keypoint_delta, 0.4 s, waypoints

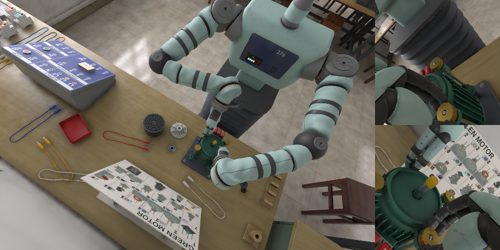R 196 685 324, 0 100 0, -51 0 -86, 22, tips 13 21 105, 20 55 105, 6 55 105. L 229 684 193, 0 100 0, -26 0 -96, 22, tips 12 -20 104, 20 -55 105, 5 -55 105. Base. Camera 1659, 13 89 44, 99 -15 0

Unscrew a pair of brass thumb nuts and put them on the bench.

R501501499471499489525499517t501519493i499492497m499493497 L500500499523500520478501478t502480495i499510498m499508497 B500500500
